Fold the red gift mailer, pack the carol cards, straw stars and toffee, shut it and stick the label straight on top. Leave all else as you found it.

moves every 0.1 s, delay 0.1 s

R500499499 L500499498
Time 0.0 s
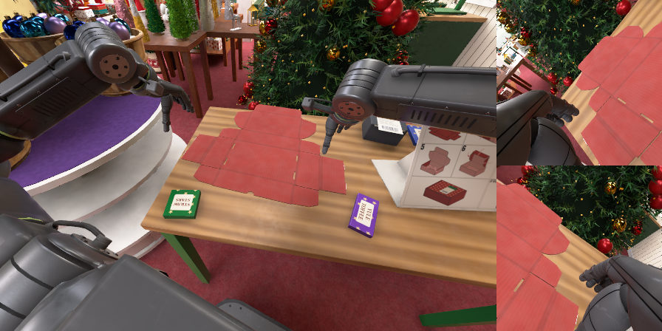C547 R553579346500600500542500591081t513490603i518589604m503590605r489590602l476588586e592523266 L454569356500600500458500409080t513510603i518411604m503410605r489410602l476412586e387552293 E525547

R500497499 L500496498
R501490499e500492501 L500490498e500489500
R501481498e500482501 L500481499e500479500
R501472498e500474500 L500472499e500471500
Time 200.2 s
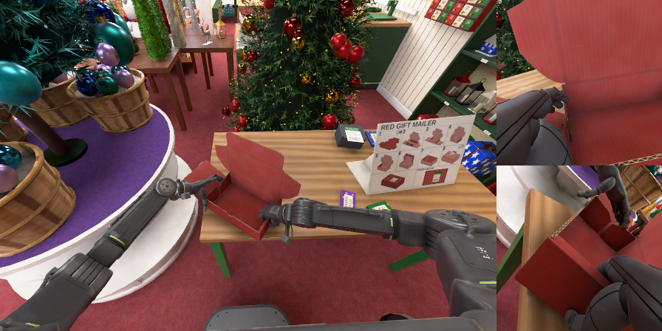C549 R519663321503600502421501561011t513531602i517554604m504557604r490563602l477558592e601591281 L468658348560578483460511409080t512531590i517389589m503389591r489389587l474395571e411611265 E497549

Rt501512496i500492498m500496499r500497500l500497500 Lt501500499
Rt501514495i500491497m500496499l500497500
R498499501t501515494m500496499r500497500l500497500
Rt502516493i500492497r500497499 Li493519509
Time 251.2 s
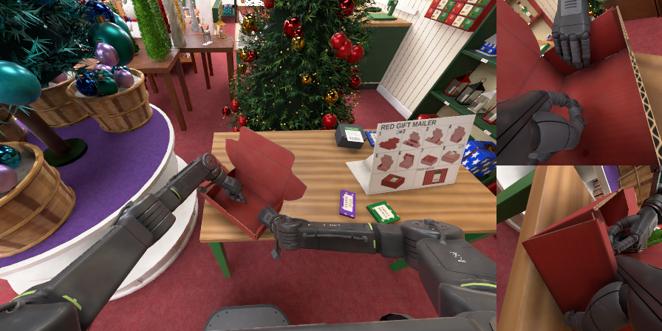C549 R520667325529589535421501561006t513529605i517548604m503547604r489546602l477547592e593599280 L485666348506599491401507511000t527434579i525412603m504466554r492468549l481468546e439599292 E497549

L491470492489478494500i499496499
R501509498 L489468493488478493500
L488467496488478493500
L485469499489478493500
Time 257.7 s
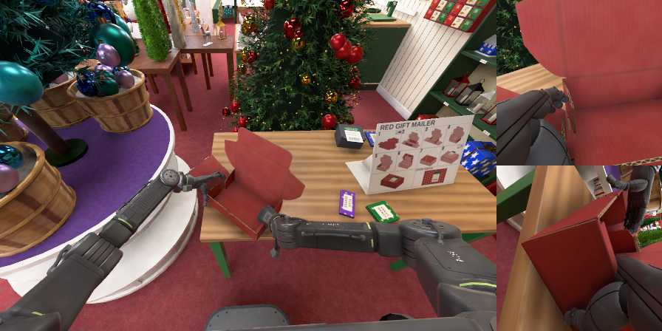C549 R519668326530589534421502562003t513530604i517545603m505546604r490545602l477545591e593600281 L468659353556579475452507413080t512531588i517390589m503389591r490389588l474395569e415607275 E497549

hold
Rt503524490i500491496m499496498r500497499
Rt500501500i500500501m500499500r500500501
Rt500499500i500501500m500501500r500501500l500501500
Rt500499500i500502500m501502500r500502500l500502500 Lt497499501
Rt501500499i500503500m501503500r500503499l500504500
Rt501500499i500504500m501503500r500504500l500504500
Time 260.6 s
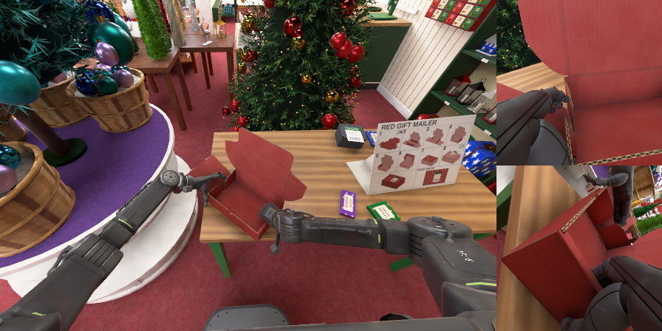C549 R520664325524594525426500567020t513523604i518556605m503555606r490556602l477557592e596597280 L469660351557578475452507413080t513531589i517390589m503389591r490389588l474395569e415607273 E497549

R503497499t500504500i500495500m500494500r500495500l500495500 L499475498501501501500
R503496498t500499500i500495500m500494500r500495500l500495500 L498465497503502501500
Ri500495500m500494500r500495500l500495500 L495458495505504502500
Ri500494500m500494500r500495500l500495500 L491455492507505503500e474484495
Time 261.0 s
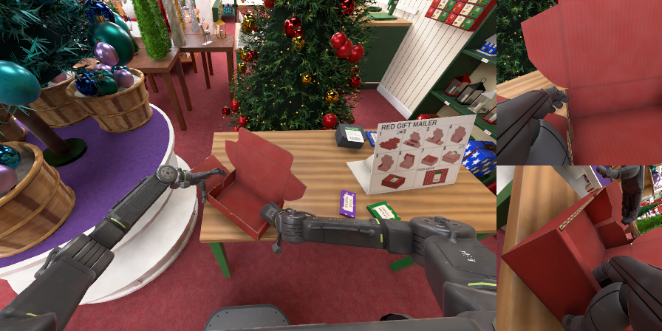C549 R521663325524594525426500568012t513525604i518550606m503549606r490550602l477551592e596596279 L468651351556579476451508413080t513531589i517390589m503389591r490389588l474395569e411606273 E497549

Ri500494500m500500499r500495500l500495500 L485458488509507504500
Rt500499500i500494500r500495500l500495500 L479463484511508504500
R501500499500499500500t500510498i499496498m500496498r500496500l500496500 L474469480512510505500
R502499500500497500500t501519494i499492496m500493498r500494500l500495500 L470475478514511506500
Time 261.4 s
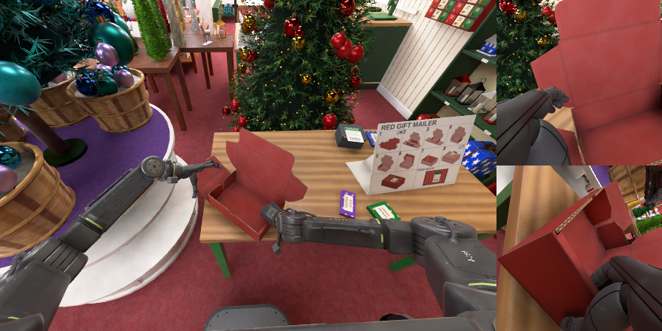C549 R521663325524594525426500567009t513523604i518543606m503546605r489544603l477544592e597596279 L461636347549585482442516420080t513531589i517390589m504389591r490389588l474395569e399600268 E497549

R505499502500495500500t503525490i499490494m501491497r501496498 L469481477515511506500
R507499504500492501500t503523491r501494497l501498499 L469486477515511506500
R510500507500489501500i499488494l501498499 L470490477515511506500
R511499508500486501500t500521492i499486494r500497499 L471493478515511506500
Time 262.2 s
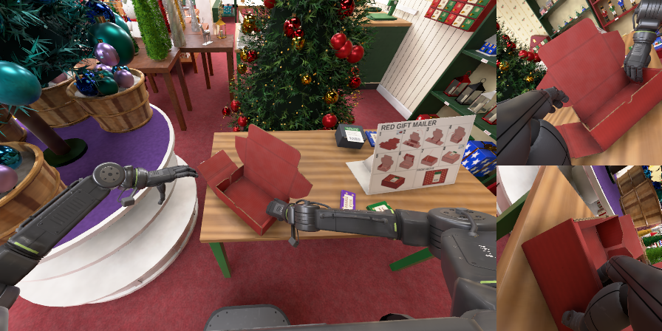C549 R526663330515594531410500544003t515528604i516545605m504543605r489540602l477541591e602587281 L441630333533594504421530447080t513531589i517390589m504389591r490389588l474395569e384592251 E497549

R509500511500484500500t498520492l501500500 L483503487514510506500
R508500511499484500500 L487504489513510506500
R507499512499483500500 L491506491512509506500
R506500512500483500500t497519493i500484493r500499500 L494509493512509505500
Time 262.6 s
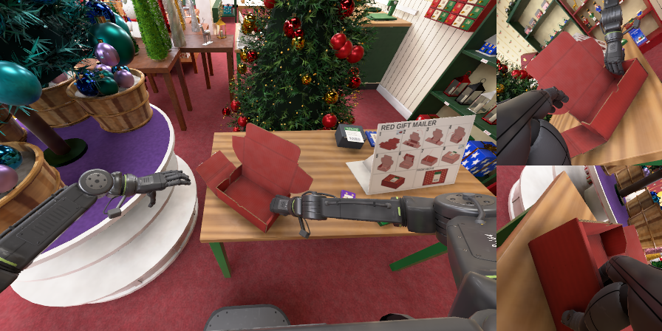C549 R529663334509594533403501525003t516528604i516546606m504542605r490539601l478541591e602580287 L436631330527595516413531462080t513531589i517390589m504389591r490389588l474395569e382591246 E497549

R505500512500484500500 L496509495509507504500
R505500511500485500500t495519492m500495497 L498506497506504503500
R504500509500487500500t493520492i496489495r501499499
R504500508500489500500t494522491i495489495r501497499
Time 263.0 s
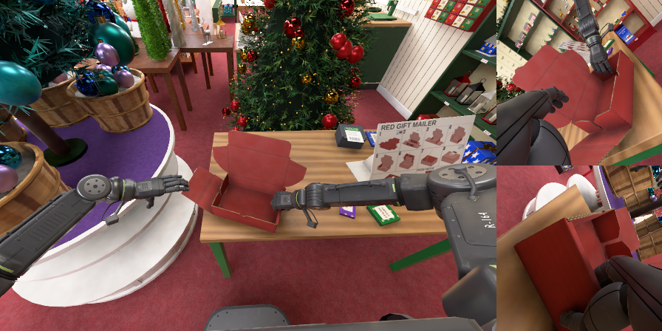C549 R530663338503594534400500509004t516526604i522543605m504542605r489540602l478541591e599572293 L435634329525594523410531470080t513531589i517390589m504389591r490389588l474395569e382591244 E497549

R503500507500491500500
R502500505499493500500
hold
Rt497521492i498488494r501495497
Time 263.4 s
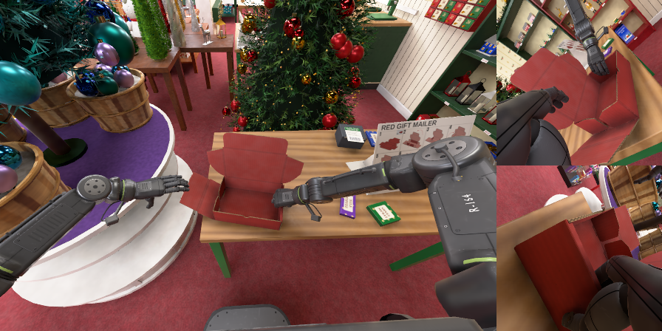C549 R531663340499594534400500498004t514527604i518544605m504542605r490540602l478541591e590562301 L435634329524594523410531470080t513531589i517390589m504389591r490389588l474395569e382591244 E497549

hold
hold
R500499499
Ri502487494
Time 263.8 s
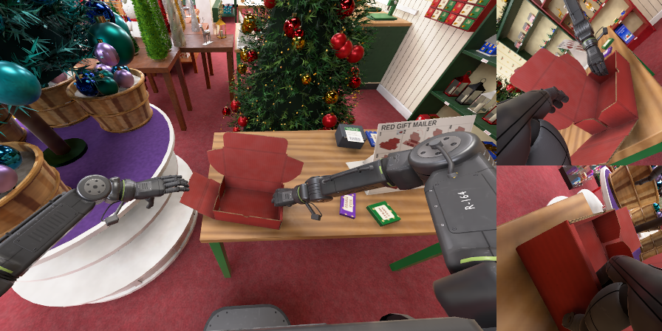C549 R531663340499594534400500498004t513527604i514544605m504542605r489540602l478541591e589562302 L435634329524594523410531470080t513531589i517390589m504389591r490389588l474395569e382591244 E497549

R500499499500498500500t500532484i502481490m500491494r502494497
R500499499501495500500t502539477i501477486m501489493r502493496
R501499499501492500500e490494506
R501499499501490500500t502540476i499476487m503488494l500499500e493497504
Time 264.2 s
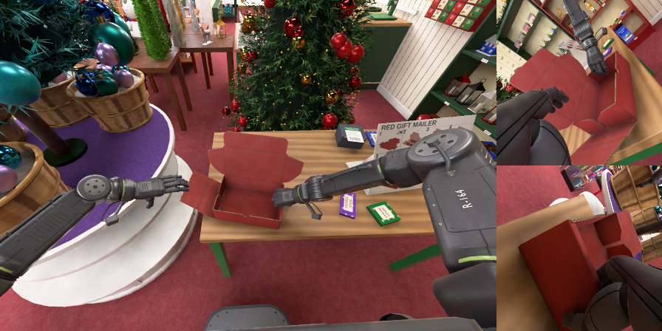C549 R530663340498594534400500493002t514528604i517544605m502541604r491539602l478541591e588560303 L435634329524594523410531470080t513531589i517390589m504389591r490389588l474395569e382591244 E497549

R501499499500489500500r500494497e493499504
R501500499500489500500m503488493
R501500499499490500500i498474485m502487492r501494496e492500504
R501500499500491500500t500538477i498473484r502493496
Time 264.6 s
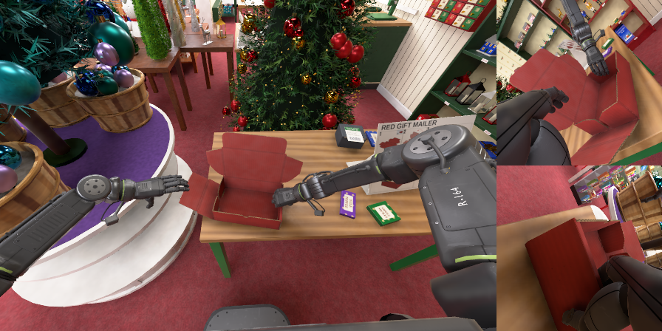C549 R530663340493594534402500480002t515529604i517546606m503542605r489538601l478540591e586560304 L435634329524594523410531470080t513531589i517390589m504389591r490389588l474395569e382591244 E497549

R501500499500494500500
hold
hold
Rt498538477r503495498
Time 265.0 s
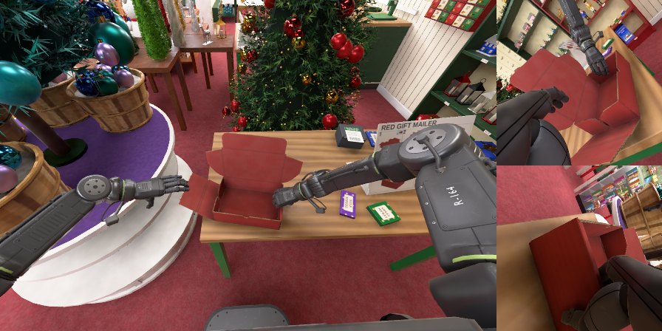C549 R531663340492594533403500475002t516529604i517546606m503541605r489537600l478540591e585560304 L435634329525594523410531470080t513531589i517390589m504389591r490389588l474395569e382591244 E497549

hold
hold
Rt497538477m502487492r500496497 Li500501501
Lt500496505i500505506m500503503r500501501l501500501
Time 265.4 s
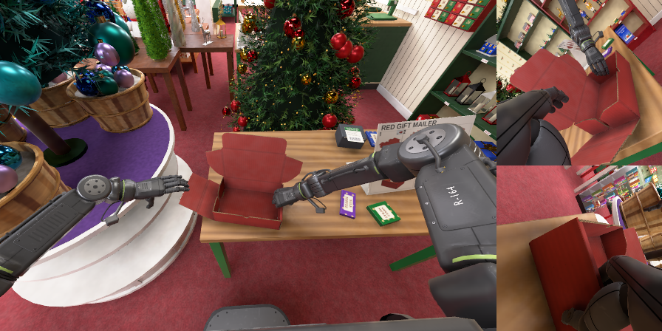C549 R531663340492594533403500476002t516529604i517546606m503541605r491537601l478540591e585560304 L435634329525594523410531470080t513531589i517390589m504389591r490389588l474395569e382591244 E497549

Lt501490509i500510509m500510508r500506505l501503504
Lt502484512i500517512m500513510r500514510l501507508
Lt502484510i501512508m500514510r500516511l502512512
Li500511506r499510507l502513512
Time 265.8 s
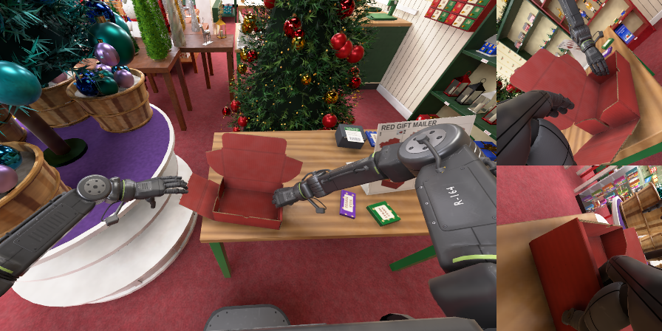C549 R531663340492594533403500476002t515529604i517546606m503541605r490537601l478540591e585560304 L435634329525594523410531470080t514516601i518405602m504402601r490401597l475402578e382591244 E497549

Lt498494502m500509504r500508504
Rt496538477m502487491r502495498 Lr500505502l500506504
Lm500503501
R503500499 L502500499t500490501i500509501m500506500r500507501l500505503
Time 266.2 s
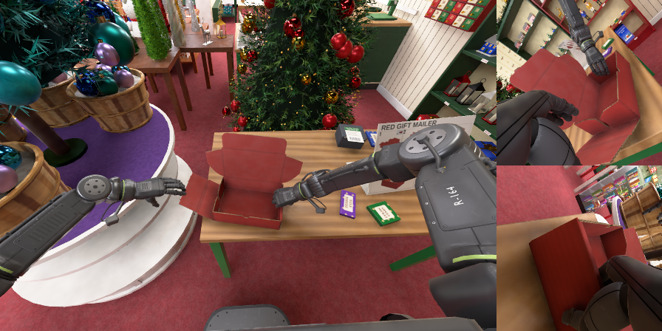C549 R531663340492594533403500476002t515529604i517546606m503541605r491537601l478540591e585560304 L435634329525594523410531470080t512510603i517411604m504410605r490409602l476412586e382591244 E497549

R507500499500501500500e504502498 L503500500t500485501i500514501m500511500r500512501l501508504
R515500499500502500500e511502494 L506500501t500485501i500514500m500512500r500513500l501508504
R523500499500505500500e518503490 L511500502500501499500t500494500i500505500m500513500r500512500l500507503
R532500500500506500500e525504485 L518501503500502499500t500496500i500504500m500505500r500505500l500507502
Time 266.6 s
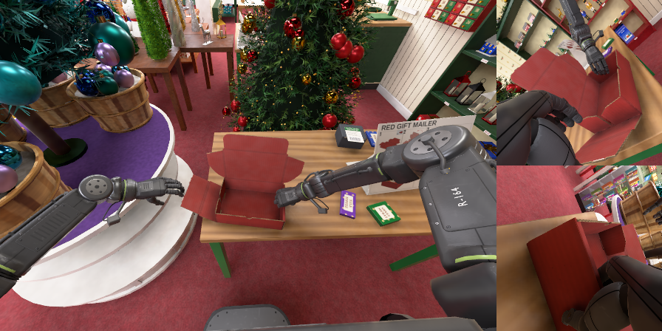C549 R535663340493594533402500478002t515529604i517545606m503541605r491538602l478540591e589560303 L436634330525594523410531470057t513495604i517426605m504424605r490424602l477421590e383592245 E497549

R540500500500508500500e530506481 L525503504m500505500r500504500
R545499501500509500500e531505478 L531504506500503500500t500493500i500505500m499500500l500503501e512511516
R546499500500510500500e531505477 L536504507501503499500t500499500i500501500m500502500e515512519
R547500500500510500500e529505475 L538505508501503499500t500501500m500501500
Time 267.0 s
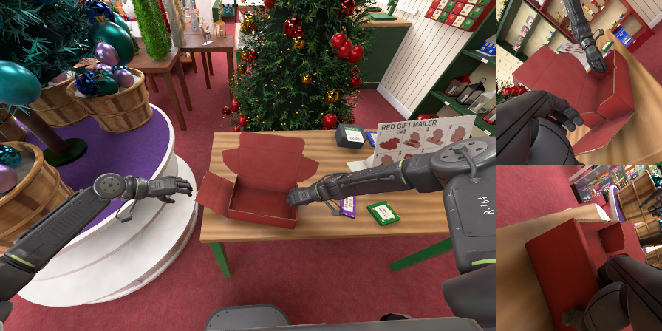C549 R549663340496594534401500488002t515528604i517545606m503541605r491538602l478540591e599562295 L446636332526594522409532473049t513490604i517430605m503427605r490428602l477426592e386596249 E497549

R546500500500510500500e526506476 L539506508501503499500
R545499500500510500500e524507476 L538505508500503499500
R542499500500509500500e521508477 L538504508500504499500
R538499501500509500500e518508478 L536504508501503499500
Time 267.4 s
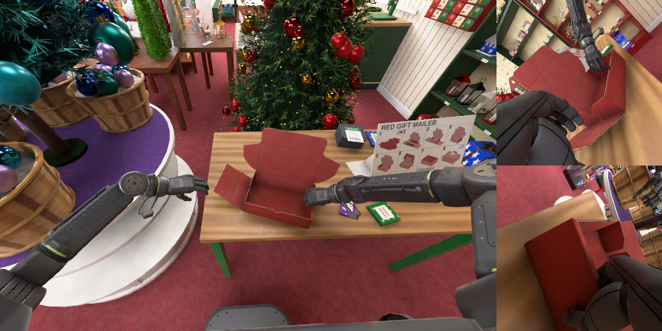C549 R564663341500594534400500499002t515528604i517545606m503541605r491538602l478540591e608563287 L459638335528594521408533477051t513493604i517429605m503428605r490428602l477426592e393601256 E497549

R533500500501507500500 L532504507501503499500
R525499499501506500500 L525503505501502499500
R517499499500504499500i497474485m502486490r500494496 L518502503
R509499499 L511501502
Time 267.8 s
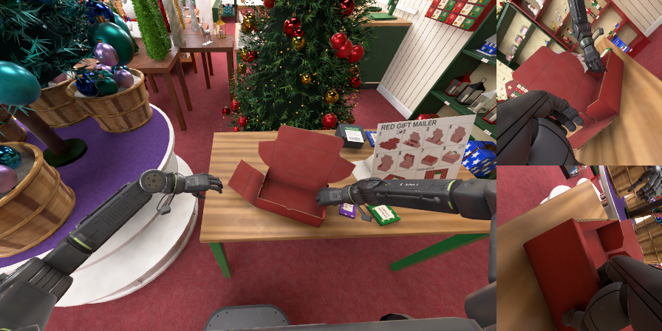C549 R573663341502594534400500506002t515528604i517545606m503541605r491538602l478540591e611565282 L468639337530593521408534480052t513493604i517429605m503428605r490428602l477426592e397603260 E497549

hold
Ri497476486m502486491
hold
hold
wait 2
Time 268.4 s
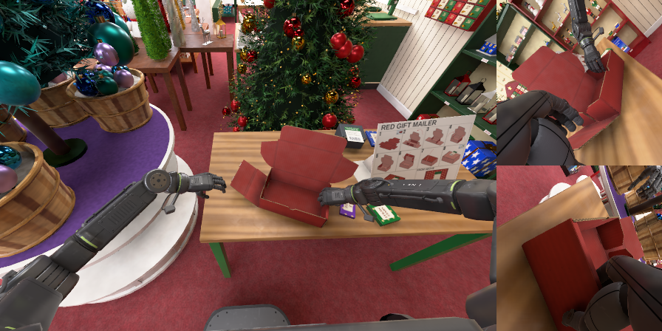C549 R575663341503594533400501508002t514528604i518545606m503541605r490538601l478540591e612565281 L470639338530593521408534480052t513493604i517429605m503428605r490428602l477426592e399604261 E497549

L499499498
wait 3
Rt495537479i497480489 L518502501497497501500
Rt492530485i498484493m501488493r501495497 L538504502494493502500
R499499500t491525488i498487494m501490493 L554505503491490503500
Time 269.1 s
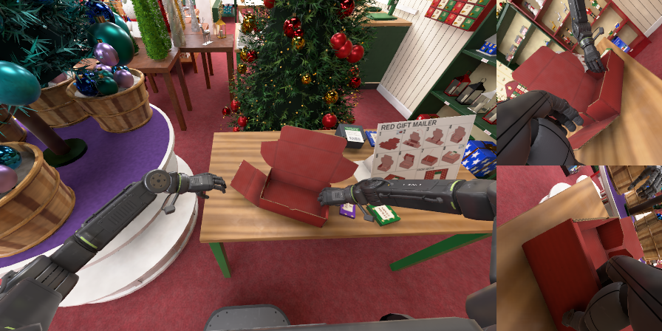C549 R575663341503594533400501508003t514528604i519545606m503541605r490538601l478540591e612565281 L473640338529594520408533477052t513493604i517429605m503428605r490428602l477426592e402605264 E497549

Rt492523490i498489495m501491494r501496498 L558504502491488504500
Rt493520492m500492495 L559503500492488504500
Rt494518493i501486494 L558503499493488504500
Rt494517493i499488495r501496498 L558503497494488504500
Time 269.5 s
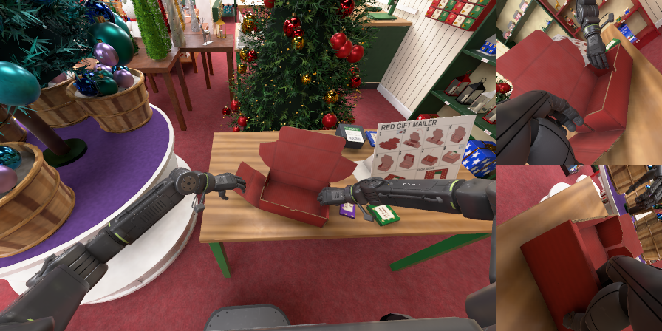C549 R575663341503594533400501508004t513527604i518545606m503542605r490539602l478540591e612565281 L492642338522597513411525462052t513493604i517429605m503428605r490428602l477426592e414609271 E497549

Rt494517494i497493498m501493496 L558504495495488504500
Ri497497499m501494497 L558504493496488503500
Ri499496498m500495497r501495497l499500500 L555506491497488502500
Rt497518494i499494497m500495497 L543514492498490502500
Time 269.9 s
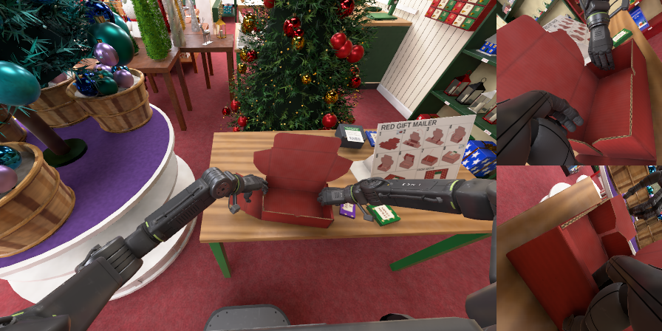C549 R574663341503594533400501508005t511525605i518543605m504541605r490540602l477540591e612565281 L512644337516598509416518448052t513493604i517429605m503428605r490428602l477426592e431614274 E497549

L528523494499492503500
L513533496500494503500
L504536496500496503500
Rt497517495i500494498l501500500 L499527493
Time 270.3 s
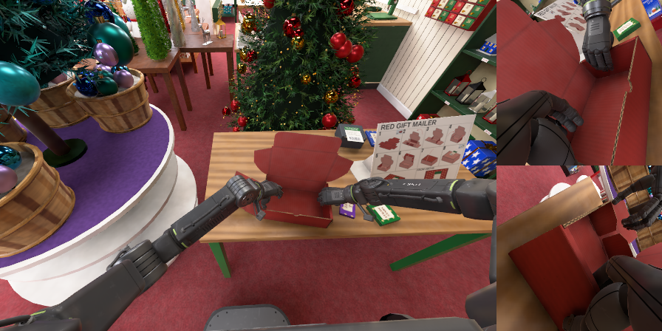C549 R574663341503594533400501508005t511525605i517543605m504542605r489540602l476540591e611564281 L521652335512599508421515440051t512493604i517429605m503428605r490428602l477426592e439617272 E497549

L497514491
R500499499501499500500t498516495l499500500 L496506489500499500500
R501499499501498500500i500495498l499500500 L497501488501498500500t500504500
R501499499500496500500 L499501485501497500500t499505500
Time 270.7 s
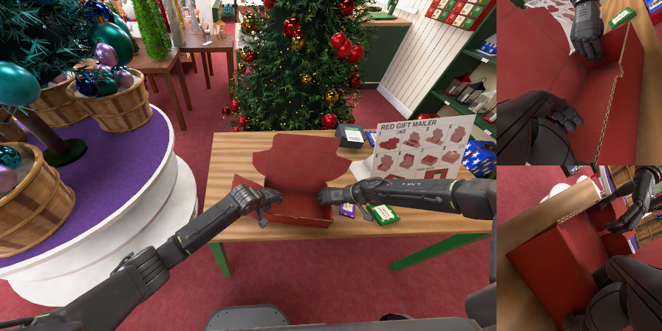C549 R574663341503594534400500506005t511525605i518543605m504542605r489541602l476541592e611565281 L521657333511599508422514439048t513489605i517429605m503428605r490428602l477426592e439618269 E497549

R501499499500495500500 L501501481500496500500t499506500
R501499500500494500500e498505501 L502501478500495499500t499507499
R502499500500493500500 L503500476500495499500t499507499
R502499500500492500500 L505500475500495499500t499508499
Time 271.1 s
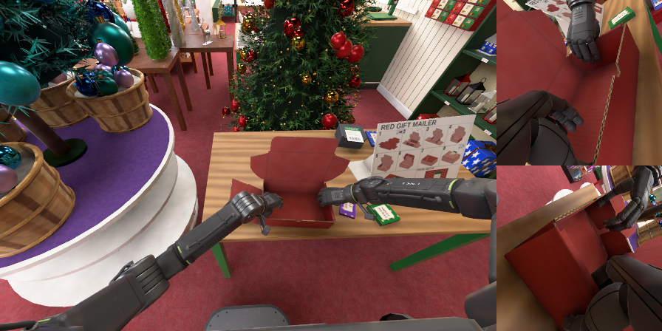C549 R574663341500594534400500500005t511525605i518543605m504542605r489542603l476542592e611566282 L522658327510599509425514435048t513490605i517429605m503428605r490428602l477426592e440621263 E497549

R502499500500492500500 L506500474500494500500t499509499
R502500500500492500500t499516495i499496498r502492496l500498500 L506500475500494500500t498510499
R502500500500493500500 L506500476500495500500t498511499
R502499501500494500500 L505500480500496500500
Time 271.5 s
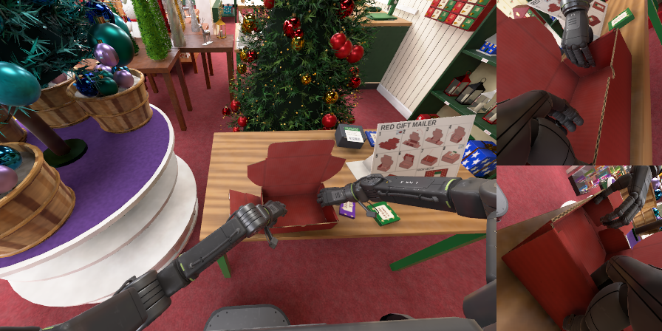C549 R574663341497594534400500490005t511525605i518543605m504543605r489542603l476543592e610566283 L525658320510599510429514431048t514489604i517429605m503428605r490428602l477426592e442624258 E497549

R502499501500496500500 L504500483501497500500t498512499
R503499501500497500500t500516495r501492496l500496499 L502500487501498500500t498513499
L501501490t498514499
L499501494500499500500t497514498
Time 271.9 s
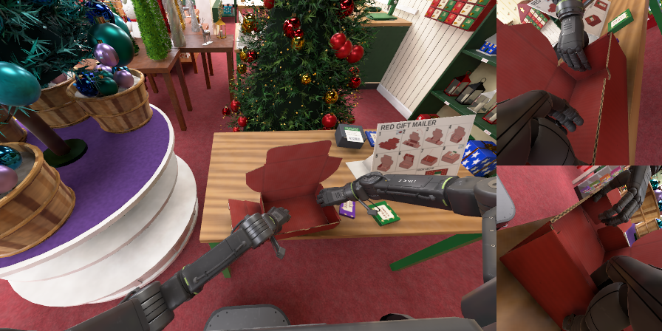C549 R574663340494594533402500482005t512525605i518543605m504543605r489543603l476543593e609567284 L528658315509599511433514428048t513490605i517429605m503428605r490428602l477426592e445626253 E497549

R502499502 Lt498514498
Lt498514498
Lt498515498
Lt499515498
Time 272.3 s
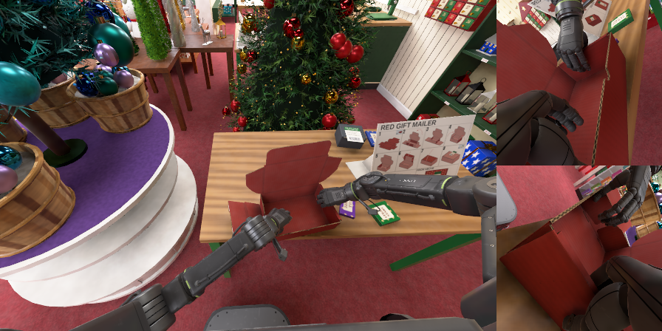C549 R574663340494594533402500482005t512525605i518543605m504543605r488543603l476543593e609567284 L528658314509599510433514427049t512491605i517429605m503428605r490428602l477426592e445626252 E497549

Rt501512496i500497499m500495497r502493497l500497499 Lt499516497
R502497502t500504499i500499500m500498499r501498499l500499500 L497499499t499515497
R502496502t500499500i500501500m500501500r500501500l500501500 L497495501500501499500t499514497
Ri500501500m500501500r500501500l500501500 L495483502502505496500t498513497
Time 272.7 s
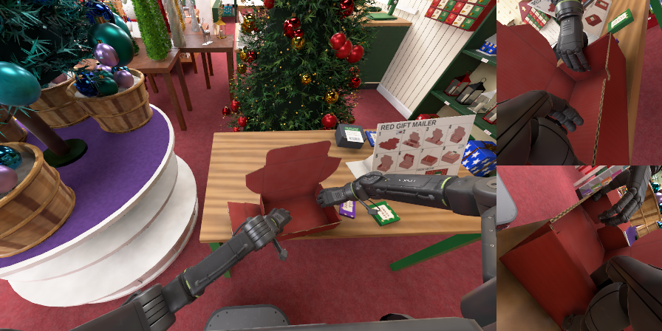C549 R574663340494594533402500482006t512525605i518544605m504544605r489544603l477544594e609567284 L528658315509599510433514427050t513492604i517429605m503428605r490428602l477426592e445626253 E497549

R502498501t500498500i500501499m500501499r500501499l500500499 L491471501504509493500t498512497
Rt500497500i500501499m500501499r500501499l498503500 L477466501506511493500
R502496501t500494500i500505499m500505499r500504498l500505499 L462468501507511494500t497513498
R504481502500501500500t500491500i500511499m500512499r501512498l500513498e507495494 L448475503508511495500
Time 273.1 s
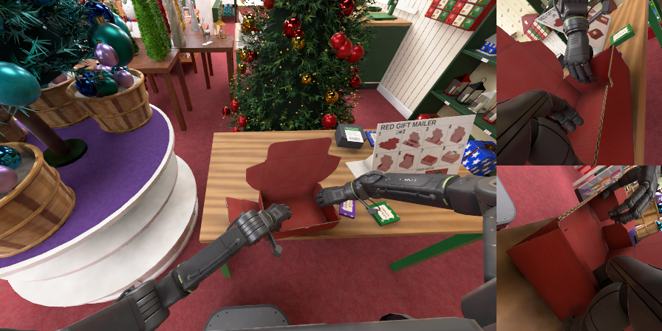C549 R573662340493594533402499482014t512523605i519550606m504550606r488549604l477548594e609566284 L526650316516598513429521433048t514489603i517429605m503428605r490428602l477426592e440625255 E497549

R506464503498503501500t501488499i499513497m500513497r500517497l500519497e513485487 L440479503508511496500t496519498
R495455499495504505500t501486500i498518499m499517499r501518499l500520499e514481485 L439483503508511496500t499500500
R487457497492507506500i499512500r501512500l500512500e510483490 L439487501508511497500t501493502
R476470495489510507500t500495500l500503500 L439493498507510498500t501492502
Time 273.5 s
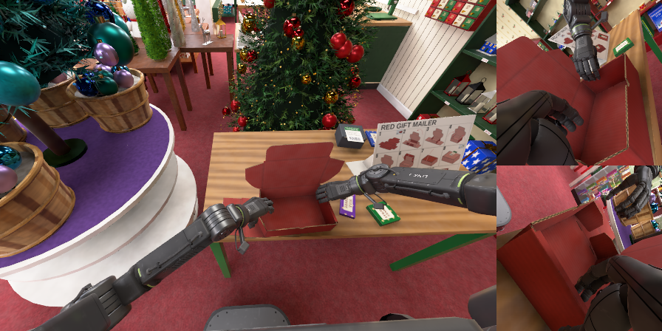C549 R574651341492595530401496485048t513508605i518570605m504569605r489570602l477572592e614560279 L506642317524595521422531446058t512499602i517429605m503428605r490428602l477426592e413617255 E497549

R467486493486513507500t500499500l500501500 L440500494506509499500t501494501
R463506491484516505500t500501500 L442511490505507500500t500498501
R464521490484517502500 L446520487504505500500
R466534488485518498500 L452526486504503500500
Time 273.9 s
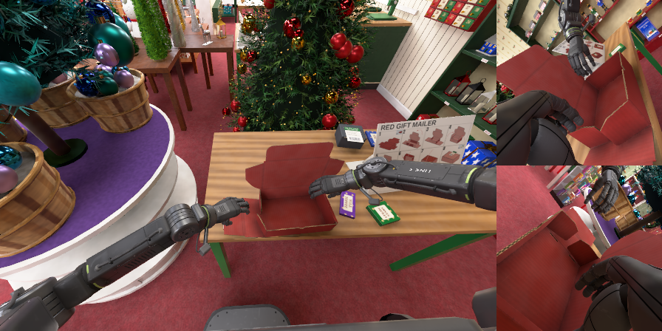C549 R563648338489598516401488503053t513506605i518572605m503572605r489573602l477574592e612560282 L487643316527593525417536457052t512493604i517429605m503428605r490428602l477426592e394605250 E497549

R470541487487518496500 L459529488504502499500
R478539489490516496500 L475534493504502496500
R487532493494512496500 L490536498504502494500
R495525496497509497500 L498527501503501495500
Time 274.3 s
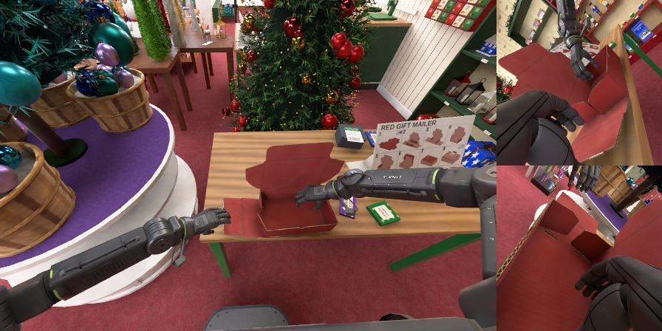C549 R554660335494600503403493522053t513507605i518572605m503572605r489573602l477574592e607564288 L475652312530591529417539461052t512494605i517429605m503428605r490428602l477426592e387598248 E497549

R499521498499506497500 L500514501
R500519499500505498500 L500504499
R499517498500503498500
R499512499
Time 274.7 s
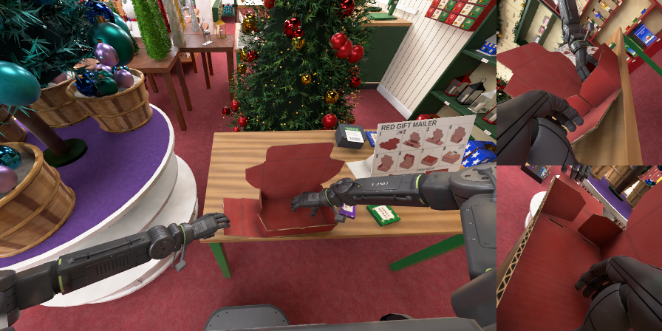C549 R553668334498600500405498532054t513506605i518572605m503572605r489573602l477574592e603568290 L475659313534589531418544463052t512493605i517429605m503428605r490428602l477426592e387595253 E497549

hold
hold
Rt501503500i500500501m500501501
Rt502504500
